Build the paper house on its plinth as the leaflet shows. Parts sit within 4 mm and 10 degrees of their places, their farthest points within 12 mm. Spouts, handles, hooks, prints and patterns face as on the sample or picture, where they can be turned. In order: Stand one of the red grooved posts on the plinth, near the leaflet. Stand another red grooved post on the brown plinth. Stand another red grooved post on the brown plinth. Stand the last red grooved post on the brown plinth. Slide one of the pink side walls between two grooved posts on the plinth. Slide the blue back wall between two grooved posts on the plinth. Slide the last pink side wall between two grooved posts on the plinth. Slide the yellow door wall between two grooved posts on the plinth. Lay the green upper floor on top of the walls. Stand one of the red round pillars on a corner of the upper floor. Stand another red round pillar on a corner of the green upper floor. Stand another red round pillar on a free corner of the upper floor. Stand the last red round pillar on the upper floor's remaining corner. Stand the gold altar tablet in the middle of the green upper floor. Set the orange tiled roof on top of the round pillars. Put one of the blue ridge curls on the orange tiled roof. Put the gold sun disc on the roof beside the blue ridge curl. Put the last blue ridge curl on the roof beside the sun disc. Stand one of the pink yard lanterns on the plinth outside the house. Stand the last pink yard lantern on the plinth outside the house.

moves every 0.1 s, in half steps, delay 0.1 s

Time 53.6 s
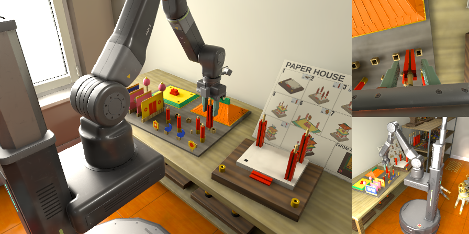C531 R531640490500600500567500426042e492501468

hold
hold
hold
hold
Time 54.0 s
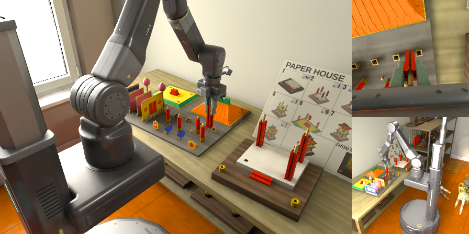C531 R531640490500600500567500426019e492501468

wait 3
R499486498
R499472498
R501460492
R506456478500498500500
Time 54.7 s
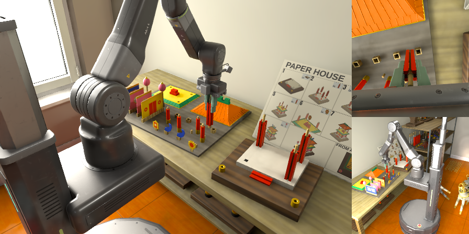C531 R531635490500600500567500426019e490498465

R517454453500496500500
R527456428500496500500
R533462414500494500500
R535468405500494500500
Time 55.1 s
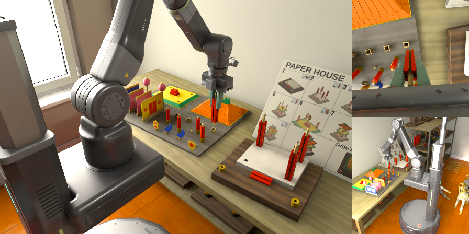C531 R537626476500600500570500428019e489492453

R538472403500494500500
R537476401499492498500
R537482401497492500500
R537486401497492500500
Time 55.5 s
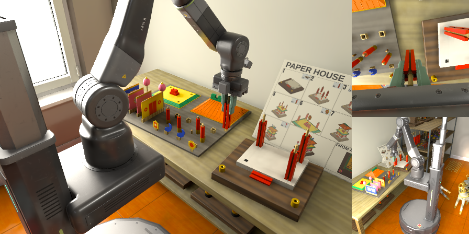C531 R545622455500600500573500432019e491489441

R538494400500494500500
R537504401500494500500
R534520411499494498500
R526532427499494498500
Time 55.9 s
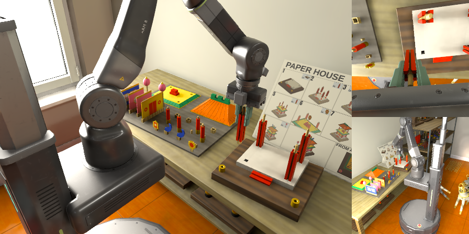C531 R553623435500600501577501436019e498490432

R517534455
R506530481
R500516497
R497504500
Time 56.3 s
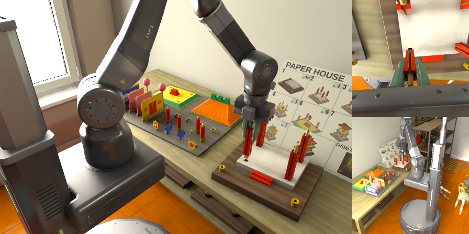C531 R555629429500600500578500437019e504493430

hold
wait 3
R498498501
R497498502
hold
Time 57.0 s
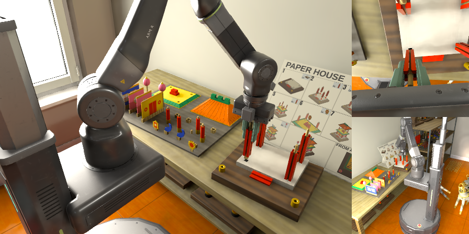C531 R555629429500600500577500437019e504493430

hold
hold
R500502500
R500506500
R499508498499500498500
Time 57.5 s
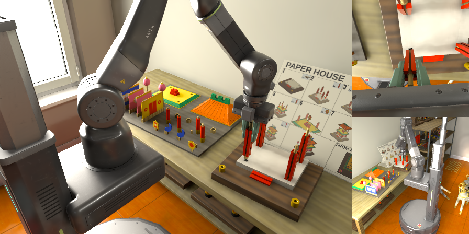C531 R555629429500600500577500437019e504493431

R497510500
R497510500
R497510500
R497510500
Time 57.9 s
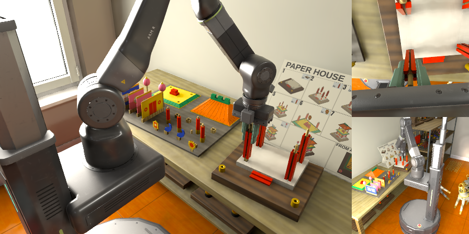C531 R555631429501600500577499437019e506495431

R497510500
R497512500
R498514501
R498518501
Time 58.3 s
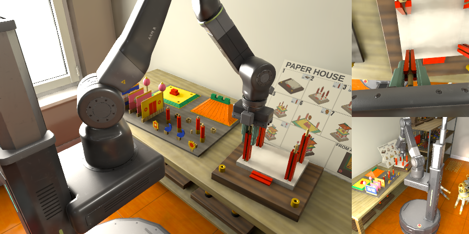C531 R555633429501600500577499437019e507495432

R497520500
R497520500
R497520500
R497518500
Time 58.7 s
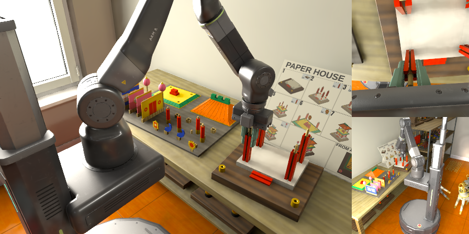C531 R555635429501600500577499437020e508496432

hold
hold
R497512500500500500517
R497506500
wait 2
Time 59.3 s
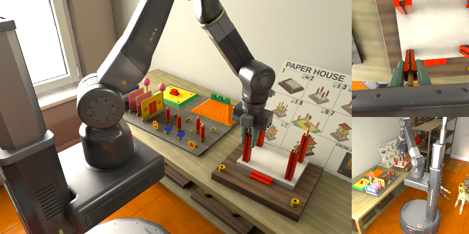C531 R555635429500600500577500437032e508497432

hold
hold
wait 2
R500484500
R500466500
